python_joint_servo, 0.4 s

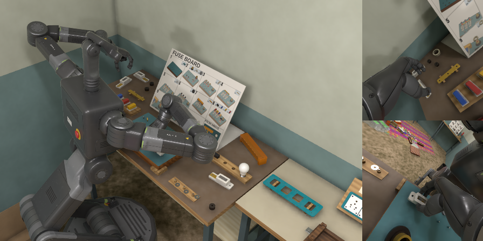R joints 83 41 -82 128 118 -103 -98, 236 -157 76, 1 0 -100, -98 -18 0, 22, tips 15 28 124, 23 65 125, 5 65 125, -10 43 56, -22 41 51. L joints 40 118 -35 130 91 -43 31, 361 411 172, 0 -1 -100, -100 0 0, 48, tips 15 -15 125, 24 -78 125, 6 -78 125, -10 -40 66, -21 -39 60. Torso joints 225. Base. Camera -408 -1318 1272, 44 66 -62, 84 -55 1
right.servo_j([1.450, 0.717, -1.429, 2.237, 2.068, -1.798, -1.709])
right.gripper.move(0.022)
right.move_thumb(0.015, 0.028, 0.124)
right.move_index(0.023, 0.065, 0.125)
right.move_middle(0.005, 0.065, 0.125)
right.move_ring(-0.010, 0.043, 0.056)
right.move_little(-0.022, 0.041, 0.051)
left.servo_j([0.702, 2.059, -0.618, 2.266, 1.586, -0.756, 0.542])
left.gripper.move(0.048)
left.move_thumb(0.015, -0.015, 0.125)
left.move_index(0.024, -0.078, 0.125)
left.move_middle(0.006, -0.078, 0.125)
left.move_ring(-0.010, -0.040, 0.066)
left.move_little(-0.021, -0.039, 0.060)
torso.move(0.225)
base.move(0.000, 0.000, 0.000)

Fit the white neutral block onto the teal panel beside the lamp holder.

right.servo_j([1.469, 0.713, -1.494, 2.223, 2.040, -1.775, -1.760])
right.gripper.move(0.008)
right.move_thumb(0.018, 0.053, 0.115)
right.move_index(0.022, 0.052, 0.121)
right.move_middle(0.006, 0.053, 0.120)
left.servo_j([0.699, 2.056, -0.620, 2.266, 1.580, -0.755, 0.545])
left.gripper.move(0.049)
left.move_ring(-0.010, -0.041, 0.066)
torso.move(0.227)
